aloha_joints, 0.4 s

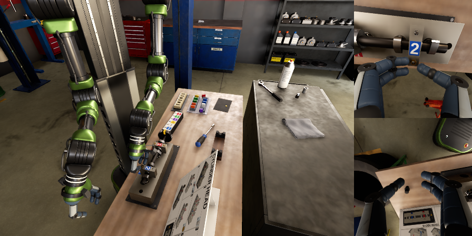R joints 24 -3 99 -27 -66 -135, 442 -432 942, 0 1 -100, -43 90 1, 35, tips 0 -27 146, 12 25 147, -12 25 147. L joints -50 11 78 8 -50 168, 407 -185 920, 0 0 -100, 52 -86 0, 14, tips 0 16 129, 12 -15 130, -12 -15 131. Torso joints 804. Base. Camera 907 -402 1599, -59 52 -62, 68 73 -2
[-0.872, 0.192, 1.369, 0.133, -0.874, 2.937, 0.11, 0.000, 0.016, 0.129, 0.012, -0.015, 0.130, -0.012, -0.015, 0.131, 0.420, -0.056, 1.728, -0.472, -1.153, -2.351, 0.27, 0.000, -0.027, 0.146, 0.012, 0.025, 0.147, -0.012, 0.025, 0.147, 0.804, 0.000, 0.000, 0.000]

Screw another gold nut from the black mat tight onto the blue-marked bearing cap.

[-0.869, 0.194, 1.363, 0.150, -0.876, 2.910, 0.03, 0.000, 0.011, 0.129, 0.012, -0.010, 0.130, -0.012, -0.010, 0.131, 0.420, -0.056, 1.728, -0.472, -1.153, -2.351, 0.28, 0.000, -0.027, 0.146, 0.012, 0.025, 0.147, -0.012, 0.025, 0.147, 0.804, 0.000, 0.000, 0.000]
